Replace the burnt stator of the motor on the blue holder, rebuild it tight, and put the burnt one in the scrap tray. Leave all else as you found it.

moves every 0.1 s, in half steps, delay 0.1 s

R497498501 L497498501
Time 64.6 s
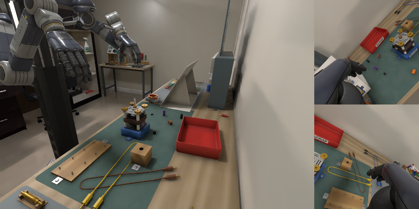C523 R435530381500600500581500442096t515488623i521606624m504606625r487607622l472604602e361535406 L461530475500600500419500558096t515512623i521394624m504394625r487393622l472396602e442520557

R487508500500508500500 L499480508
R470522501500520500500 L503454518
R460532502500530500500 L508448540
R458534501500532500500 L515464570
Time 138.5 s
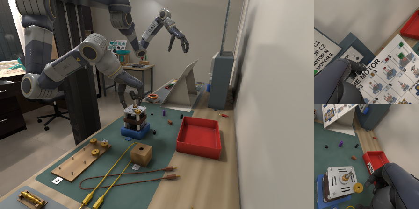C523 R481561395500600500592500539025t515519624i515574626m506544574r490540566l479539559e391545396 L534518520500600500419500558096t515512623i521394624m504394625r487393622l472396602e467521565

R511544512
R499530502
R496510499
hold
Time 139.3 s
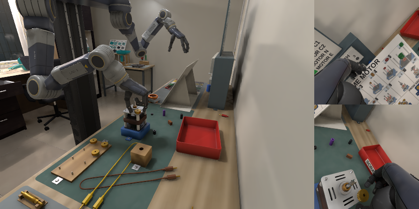C523 R482568396500600501600500510020t515522624i515570626m506544574r490540566l479539560e388549406 L534518520500600500419500558096t515512623i521394624m504394625r487393622l472396602e467521565

R497496501498596499500t500504500i500494500
R498498499498598499500t500504500i500494500
R499500497498592499500t499504500i500494500e519496487
R497502497498558499500t500504500i500498499
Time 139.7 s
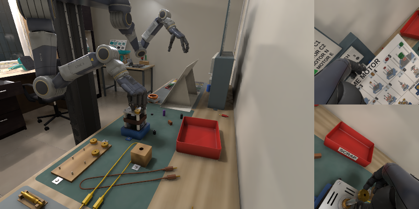C523 R482568397500600500582500443013t515527624i515565626m506544574r490540566l479539560e389549411 L534518520500600500419500558096t515512623i521394624m504394625r487393622l472396602e467521565

R495504496t500505500
Rt500501500i500496499
R496500501t500507498i501488498m500500499r500500499l500500499
Rt501515495i503480494m500500497r500500497l500500497
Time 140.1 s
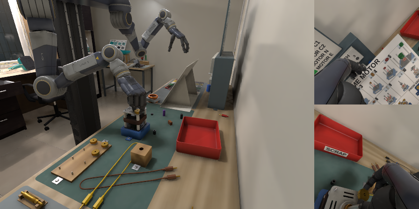C523 R482568396500600500577499436010t515529625i515564626m506544574r490540566l479539560e390549410 L533518520500600500419500558096t515512623i521394624m504394625r487393622l472396602e467521565

R497500501500494500500t501520493i504476491l501500497
R496500501502460501500m500500497r500500497
R496500501502424501500t501520493i504477491m500500497r500500497l501501498
R496500501500408500500m500500497l501500498
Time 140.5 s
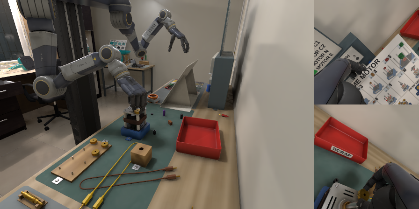C523 R482568396500600500588500452008t516530624i515562626m507544571r490540562l479539557e388549411 L534518520500600500419500558096t515512623i521394624m504394625r487393622l472396602e467521565

R496500501501404498500m500500497r500500497l500500498
R496500501501402498500m500500497l500500498e510488438
R496500501500402500500m500500497r500501497l500500498
R496500501500402500500
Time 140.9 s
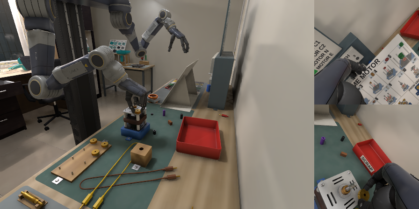C523 R482568396500600499595500530008t515530624i515562626m507544566r490540559l479540554e389547401 L534518520500600500419500558096t515512623i521394624m504394625r487393622l472396602e467521565

R496500499502402501500m500500497r500501498l500501498
R496500499502402501500
R496500499503402499500
R496500499503404499500m500501499r499501499l500501499
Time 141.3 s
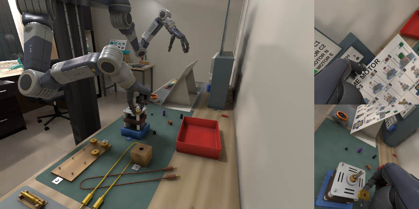C523 R482568396500600500559501581008t515530624i515562626m507544564r490541557l479541552e396540387 L534518520500600500419500558096t515512623i521394624m504394625r487393622l472396602e467521565

R496500499500410500500
R498498499500442500500
Rr500502499
hold
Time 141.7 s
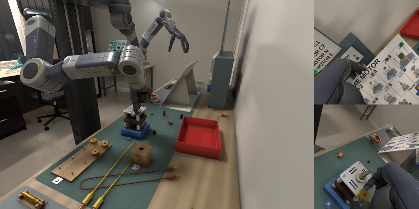C523 R482568396500600500511500599009t515530624i515562626m507545563r490542556l478542551e409531377 L534518520500600500419500558096t515512623i521394624m504394625r487393622l472396602e467521565

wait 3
R496500499
hold
hold
Rt500511497i502488496
R496500499500506500500t501500500i500499500
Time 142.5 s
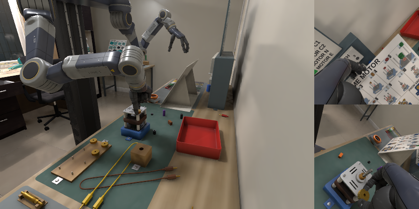C523 R482568396500600500511500599009t515530624i515562626m507545563r490543556l478542551e409530377 L534518520500600500419500558096t515512623i521394624m504394625r487393622l472396602e467521565

R496500499500540500500t500498500i500501500
R496500499500576500500t500497500i500502500e440542531
R496500499500592500500t500497500i500503500
R498498499500596500500t500493500i500509499m500500502r500499502l500499501
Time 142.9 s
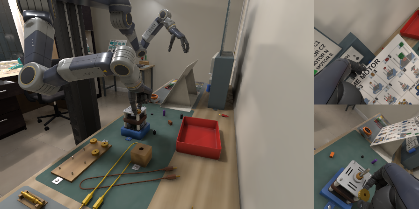C523 R482568396500600500539500592013t515527624i515565626m507545563r490543556l478542551e402535381 L534518520500600500419500558096t515512623i521394624m504394625r487393622l472396602e467521565

R498498499500596500500t500493500i500511499m500498506r500496504l501497503
R500498500500588500500i500508499m500498507r500499505l501498505
R511498506498554499500i500502500m499499507r500499503
R521498507498518499500m499500505r500501504l500500502
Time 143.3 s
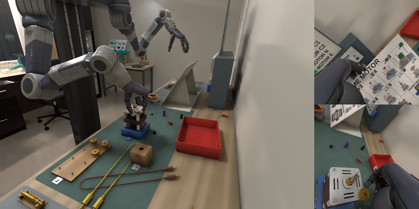C523 R482568396500600501589500545024t515520624i515576625m507543568r490541559l479539554e391545396 L533518520500600500419500558096t515512623i521394624m504394625r487393622l472396602e467521565

R527500496m500500504l500500502
R528500486r500501503
R530498493r500500502l500500502
R530498510t500506500
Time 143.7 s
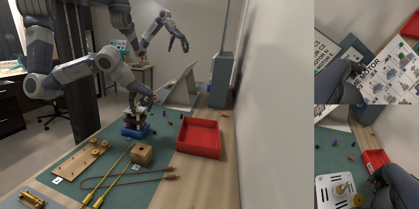C523 R488568395500600500593500537029t515515624i515575625m507543574r490542564l478539557e395544393 L533518520500600500419500558096t515512623i521394624m504394625r487393622l472396602e467521565

R521498526t501507500r500499501l500500502
R507498536t503508500r500499501
R490500539l501500501
R472500533t506503500r500499501
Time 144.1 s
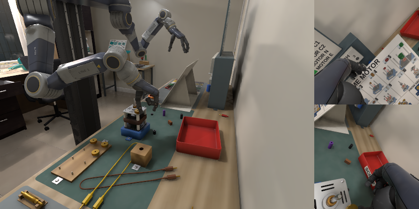C523 R493568398500600500593500537024t510520624i515575625m507543574r490541565l478539559e397543392 L534518520500600500419500558096t515512623i521394624m504394625r487393622l472396602e467521565

R462500513t506498500r500500501
R460502493t505495501
R470502476t503491501
R486502464t499489501
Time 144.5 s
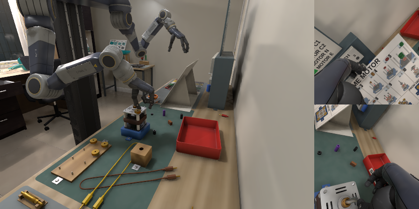C523 R487568402500600500593500538016t518528623i515575625m507543574r490540566l479539560e393546397 L534518521500600500419500558096t515512623i521394624m504394625r487393622l472396602e467521566

R506500462500500500500t496489501e504488474
R521500469t492492501
R530500486t490499500
R532500506t492504500
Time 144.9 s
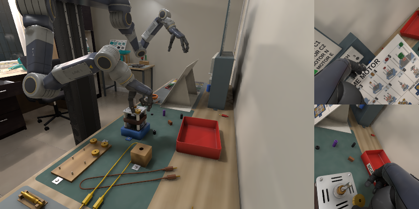C523 R487568396500600500593500537032t520512625i515575625m507543574r490540566l479539560e393544394 L533518520500600500419500558096t515512623i521394624m504394625r487393622l472396602e467521565

R524498524t495508500
R507498536t500509500
R488498536t503508500
R473498531t507506500
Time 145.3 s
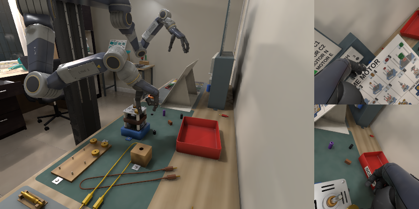C523 R493568398500600500593500538028t507516624i515575625m507543574r490540566l479539560e397543392 L534518520500600500419500558096t515512623i521394624m504394625r487393622l472396602e467521565

R463500517t511501500
R459500497t511494501
R468502477t508489502
R483502463t503486502
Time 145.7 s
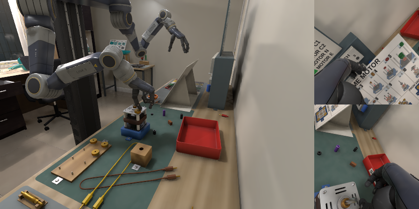C523 R486568402500600500592500538015t519529622i515575625m507543574r490540566l479539560e392546397 L534518521500600500419500558096t515512623i521394624m504394625r487393622l472396602e467521565

R504502461t498487502
R521500467t494490501
R532500485t492496500
R534498507t492503500
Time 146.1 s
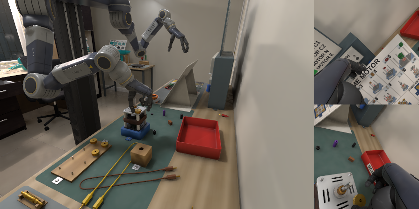C523 R487568396500600500593500537032t522512625i515575625m507543574r490540566l479539560e394544394 L533518520500600500419500558096t515512623i521394624m504394625r487393622l472396602e467521565

R521498526t495507500
R507498536t499510500
R490498539t503511500
R472498533t508511500
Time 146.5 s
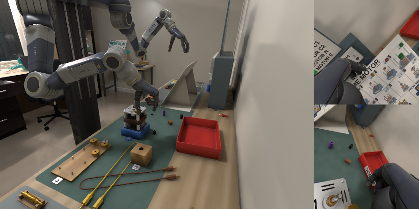C523 R492568398500600500593500538032t506512624i515575625m507543574r490540566l479539560e397543392 L534518520500600500419500558096t515512623i521394624m504394625r487393622l472396602e467521565

R462500519t514506501
R458500505t518499502
R464500486t518489503e482504505
R479502468t510484503
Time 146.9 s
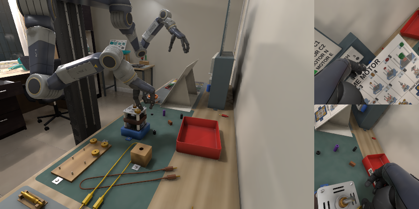C523 R488567402501600500592499539009t513535622i515575625m507543574r490540566l479539560e393545397 L534518520499600500419500558096t515512623i521394624m504394625r487393622l472396602e467521565

R502500461t503483502
R519502466t497486502
R531502483t495490501
R533500502t493499500
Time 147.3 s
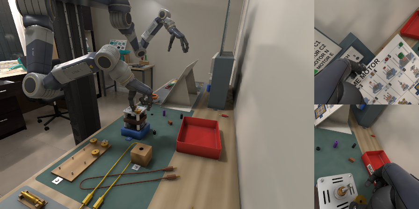C523 R487568396500600500593500538030t529514624i515575625m507543574r490540566l479539560e393544394 L533518520500600500419500558096t515512623i521394624m504394625r487393622l472396602e467521565

R525498521t492507500
R512498533t492516500
R497498537t491523500
R484498537t496529499
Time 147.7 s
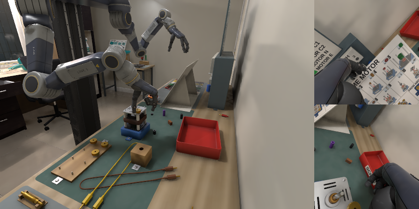C523 R491568398499600500593501537047t516497624i515575625m507543574r490540566l479539560e397543392 L533518520500600500419500558096t515512623i521394624m504394625r487393622l472396602e467521565

R476498534t502532499
R471496526t508534498
R469496498t508533497
R471498465t504520496
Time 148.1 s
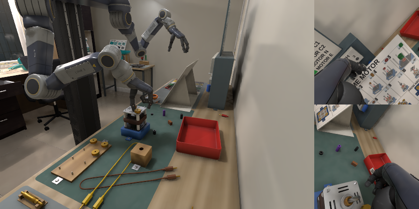C523 R486567403500600500593500538026t513518624i515575625m507543574r490540566l479539560e392546398 L533518520500600500419500558096t515512623i521394624m504394625r487393622l472396602e467521565

R479500460t501494501
R488500465t498485503
Rt493479504
R497502489t492483503
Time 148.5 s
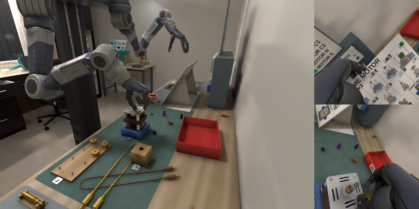C523 R482567398500600500593500538013t521531622i515575625m507543574r490540566l479539560e390546399 L533518521500600500419500558096t515512623i521394624m504394625r487393622l472396602e467521566

Rt497493501
Rt500500501
Rt501503500
hold
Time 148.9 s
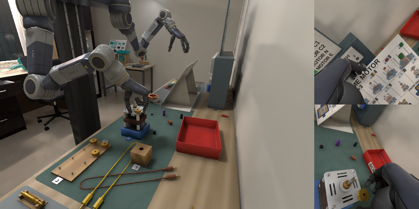C523 R482567396500600500593500538026t514517625i515575625m507543574r490540566l479539560e390546398 L534518520500600500419500558096t515512623i521394624m504394625r487393622l472396602e467521565

hold
hold
hold
R497498501
hold
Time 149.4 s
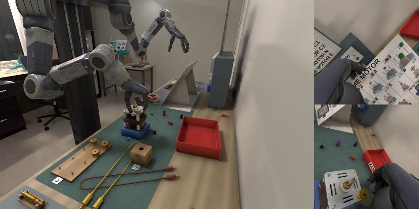C523 R482567396500600500593500538025t514519625i515575625m507543574r490540566l479539560e390546398 L534518520500600500419500558096t515512623i521394624m504394625r487393622l472396602e467521565

hold
R507502504
R519502506
R527500496
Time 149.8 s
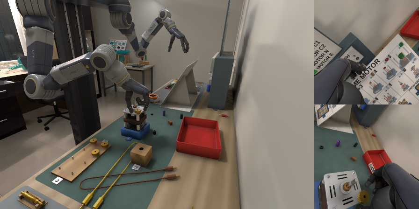C523 R484568397500600500593500538025t515519625i515575625m507543574r490540566l479539560e392546397 L533518520500600500419500558096t515512623i521394624m504394625r487393622l472396602e467521565

R528498486
R530498491
R531500508t499507499
R522500524t501509499
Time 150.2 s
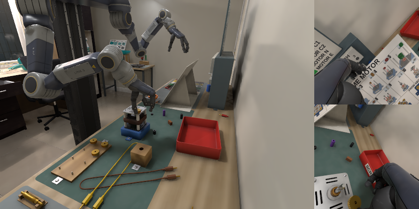C523 R490568395500600500593500538031t513513625i515575625m507543574r490540566l479539560e395543393 L533518520500600500419500558096t515512623i521394624m504394625r487393622l472396602e467521565

R509498537t503509499
R490496539t506508499
R472498533e479510519
R462500513t507498501
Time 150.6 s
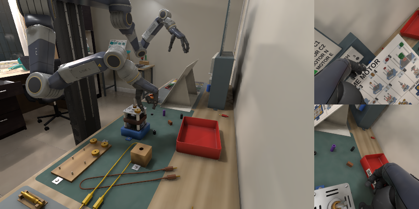C523 R491567402500600500592500538018t513526623i515575625m507543574r490540566l479539560e397544393 L534518520500600500419500558096t515512623i521394624m504394625r487393622l472396602e467521565

R461500492t502496501
R462500479t499494501
R468498475t497494501
R480498477
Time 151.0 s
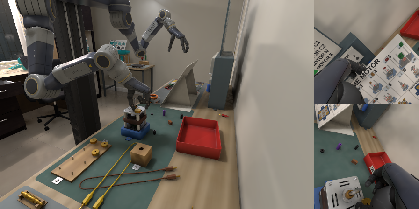C523 R484567400500600500593500538023t517521624i515575625m507543574r490540566l479539560e391546398 L533518520500600500419500558096t515512623i521394624m504394625r487393622l472396602e467521565

R492498480t499499500
R498498487
hold
hold
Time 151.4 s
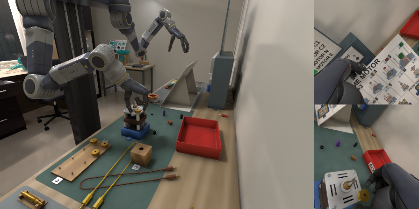C523 R482567396500600500593500538025t515519624i515575625m507543574r490540566l479539560e390546398 L534518520500600500419500558096t515512623i521394624m504394625r487393622l472396602e467521565

hold
R496500501500540500500t500505500i500496500
R496500501500580500500
R497498501500596500500i500496500
R497498501500596500500t500504500i500496500
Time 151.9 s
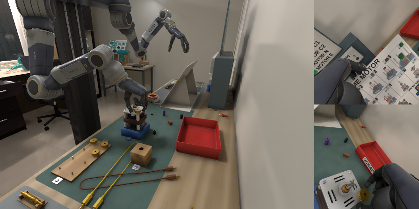C523 R482567396500600500600500510020t515523624i515572625m507543574r490540566l479539560e388548406 L534518520500600500419500558096t515512623i521394624m504394625r487393622l472396602e467521565

R498498499498596499500i500496500
R499498497498590499500t500504500i500496500
R499498497499558497500t500504500i500496500
R496498499498522499500i500496500
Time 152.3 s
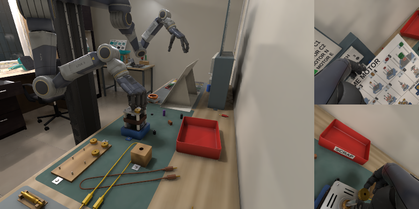C523 R482567396500600500582500443014t516527624i515567625m507543574r490540566l479539560e389549411 L534518520500600500419500558096t515512623i521394624m504394625r487393622l472396602e467521565

Rt499504500i500496500
R497498501500498500500t499502499i500497499
Rt500509497i501490497m500500498r500500498l500500498
R496500499500494500500t502515495i503483494m500500497r500500497
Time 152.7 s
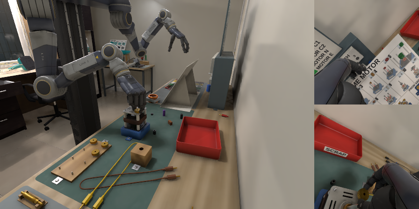C523 R482567396500600500577500436010t515530624i515566626m507543574r490540566l479539560e390549410 L534518520500600500419500558096t515512623i521394624m504394625r487393622l472396602e467521565

R496500499500462500500t502516495i503482494m500500497r500500497l501500497
R496500501500424500500t502516495m500500497r500500497e479502506
R497498501500408500500m500500497r500500497l501501497
R497498501501404498500m500500497r500500497
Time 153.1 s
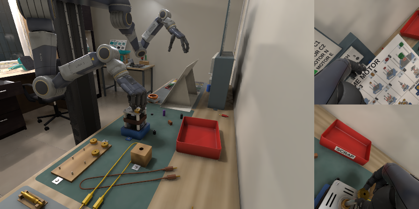C523 R482567396500600500592500460007t516531624i516564625m507543571r490540563l479539557e387550411 L534518520500600500419500558096t515512623i521394624m504394625r487393622l472396602e467521565

R497498501503404499500m500500497r500500497l500500498
R497498501503404499500m500500497r500500497l500500498
R497498501500404500500
R497498501500404500500m500500497r500501498l500501498
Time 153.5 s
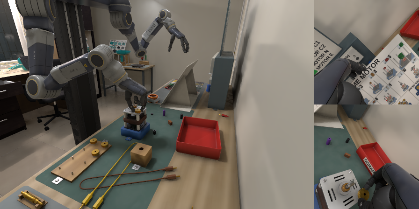C523 R482567396500600500595500530007t516531624i515564625m507543567r491540559l479540554e389547400 L534518520500600500419500558096t515512623i521394624m504394625r487393622l472396602e467521565

R495498503503404499500
R495498503503404499500
R497498503502404501500m500501499r499501499l500501499
R497498503500410500500
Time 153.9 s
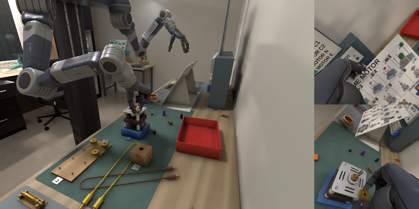C523 R482567396500600500551500586007t516531624i515564625m507543564r491541557l479541552e399537383 L534518520500600500419500558096t515512623i521394624m504394625r487393622l472396602e467521565

R497494503501444498500
R495492503t501516495m500501499r500501499
R496492501500498500500
R496492501500500500500
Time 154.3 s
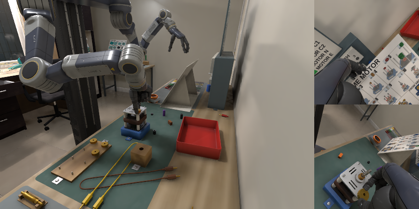C523 R482567396500600500511500599008t516531624i516563625m507545563r490542556l478542551e409530377 L534518520500600500419500558096t515512623i521394624m504394625r487393622l472396602e467521565

hold
hold
R496498501t501513496i502488496r500501500
R496502501500510500500t500504499i500496499r500501500e492502498
R496502501500544500500t500499500i500501500r500499500e463522511
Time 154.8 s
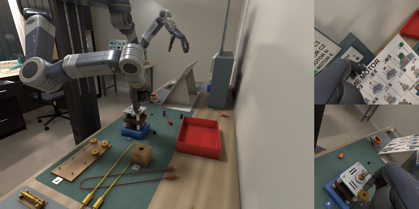C523 R482567396500600500510500599009t515530624i516563625m507545562r490542556l478542551e409530377 L534518520500600500419500558096t515512623i521394624m504394625r487393622l472396602e467521565

R496500501500582500500t500498500i500502500r500499500
R496500499500600500500t501497500i500503500
R498500499499604497500t501497500i500504500
R500498500499604497500
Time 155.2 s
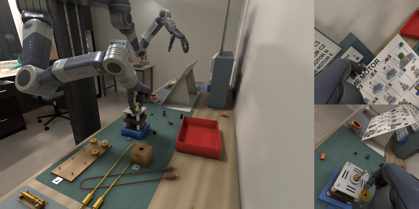C523 R482567396499600500565500576014t515527624i515567625m507545562r490542556l478542551e394541388 L533518520500600500419500558096t515512623i521394624m504394625r487393622l472396602e467521565

R500498500500596500500t500498500m500500501r500500501l500500501
R499498497500560500500t500498500m500499505r500500503l500499503
Ri500501500m500498507r500499503
R499498497498504499500m499498508r500499507l501498505
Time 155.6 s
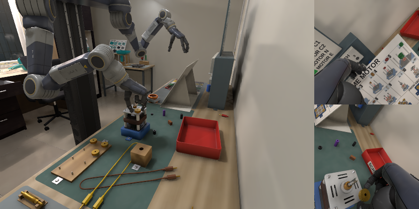C523 R482567396500600501595500532017t515525624i515569625m507545564r490542557l478541552e389547399 L533518520500600500419500558096t515512623i521394624m504394625r487393622l472396602e467521565

Rm499500506l500499503
Rm500500502l500500503
R497500501500504500500t500504500i500498500m500501503r500500503l500500503
R497500501500536500500i500497500
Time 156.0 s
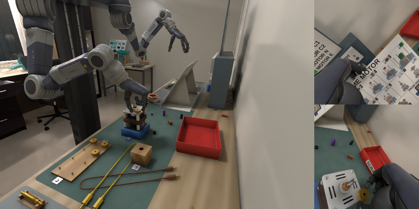C523 R482567396500600500595500530018t515524624i515570625m506543572r490541564l478540557e389547400 L534518520500600500419500558096t515512623i521394624m504394625r487393622l472396602e467521565

R497500501500570500500t500504500
R497498501500586500500t500504500i500497500
R496498501498588499500i500497500
R498500499498588499500t500503500i500497500
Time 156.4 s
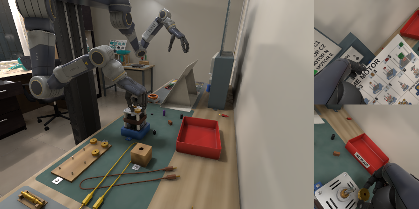C523 R482567396500600501599500487012t515528624i516567625m506544574r490541566l478539559e387549409 L533518520500600500419500558096t515512623i521394624m504394625r487393622l472396602e467521565

R498500499498584499500t500503500i499501500
R499498497498554499500t501503499i500496499
R498498499500514500500t501510497i501489497m500500497r500500497l501500498
R496500499500464500500t501514495i502484495e487500502
